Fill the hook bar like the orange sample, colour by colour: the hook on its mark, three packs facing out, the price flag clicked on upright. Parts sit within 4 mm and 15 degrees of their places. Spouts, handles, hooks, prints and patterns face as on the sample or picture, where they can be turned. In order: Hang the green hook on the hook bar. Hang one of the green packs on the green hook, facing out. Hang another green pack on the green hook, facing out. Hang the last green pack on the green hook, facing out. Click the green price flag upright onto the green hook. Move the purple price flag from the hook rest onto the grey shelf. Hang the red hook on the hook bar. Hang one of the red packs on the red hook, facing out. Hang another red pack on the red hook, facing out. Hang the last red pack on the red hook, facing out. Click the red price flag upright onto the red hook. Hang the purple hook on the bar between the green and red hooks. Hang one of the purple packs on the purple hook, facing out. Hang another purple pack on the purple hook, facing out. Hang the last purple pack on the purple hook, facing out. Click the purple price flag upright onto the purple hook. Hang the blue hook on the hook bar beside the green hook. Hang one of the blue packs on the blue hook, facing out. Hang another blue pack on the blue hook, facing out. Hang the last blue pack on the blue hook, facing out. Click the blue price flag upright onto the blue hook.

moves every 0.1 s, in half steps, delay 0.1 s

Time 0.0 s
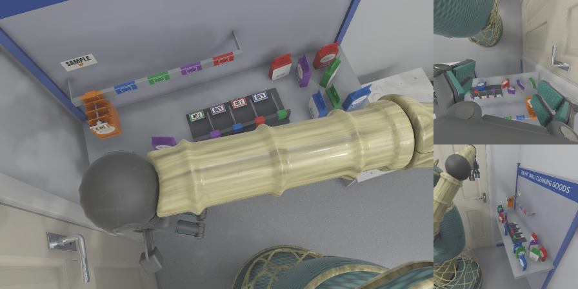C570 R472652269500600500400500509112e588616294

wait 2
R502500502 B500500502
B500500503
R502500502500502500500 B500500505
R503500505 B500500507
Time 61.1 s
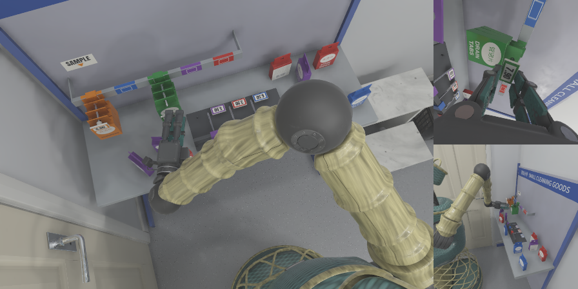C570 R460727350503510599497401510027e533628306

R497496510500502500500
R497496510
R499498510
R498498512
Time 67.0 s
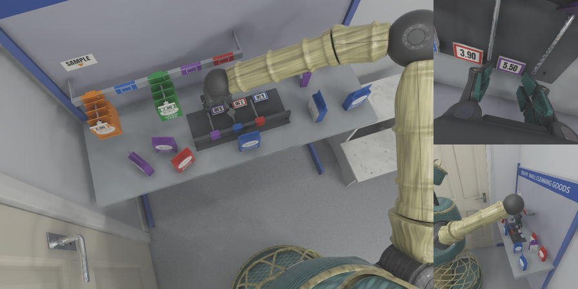C570 R486772387491596526405500468059e596657363

R500510502
R500502500
hold
R500500500500500500460
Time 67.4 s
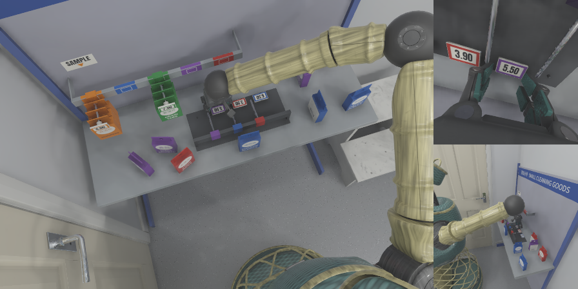C570 R485775387491596526405500468059e595659364

R500498500500500500460
R500498500500500500460
R500500500500500500490
R500500500500500500490
R500500500500500500490
hold
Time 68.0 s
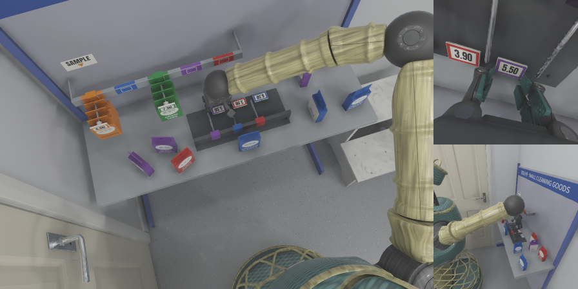C570 R485775387491596526405500468048e595659364

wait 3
R500478500
R499456496
R497438479500496498500
R492432458500492498500
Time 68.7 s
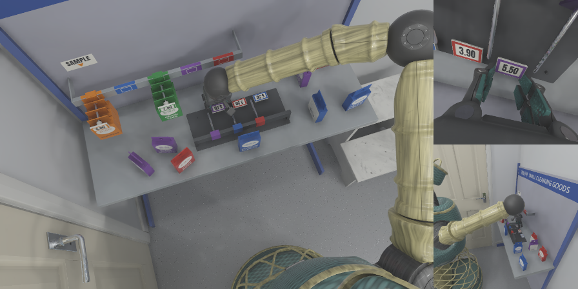C570 R485770387491596526405500468048e597657363

R481428435501488496500
R475430413501482494500
R464434404501480494500
R456440402501478496500
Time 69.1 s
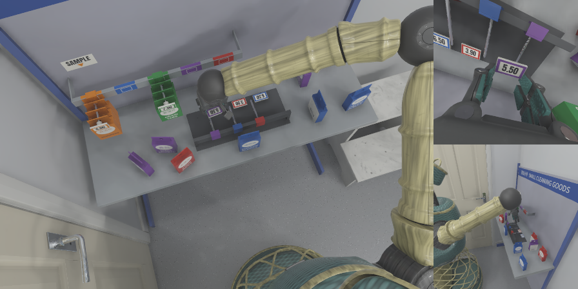C570 R482755374491596526409502459048e597648358

R448448403501478496500
R439454406501480496500
R428460410501480496500
R420466415501480496500
